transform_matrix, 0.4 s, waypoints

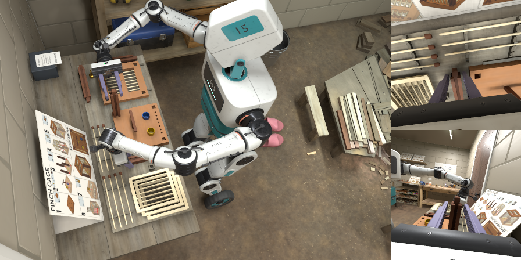R 525 -139 1073, 0 100 1, 100 0 0, 50. L 525 99 896, -26 1 -97, -1 -100 -1, 42. Base. Camera 612 706 2328, -26 -41 -87, -94 32 12
right matrix: 0.000 1.000 0.003 0.525 -0.010 -0.003 1.000 -0.139 1.000 0.000 0.010 1.073; gripper: 0.050
left matrix: 0.967 -0.011 -0.255 0.525 -0.009 -1.000 0.008 0.099 -0.255 -0.006 -0.967 0.896; gripper: 0.042
base: 0.000 0.000 0.000

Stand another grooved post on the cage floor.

right matrix: 0.000 1.000 0.003 0.525 -0.011 -0.003 1.000 -0.139 1.000 0.000 0.011 1.073
left gripper: 0.000
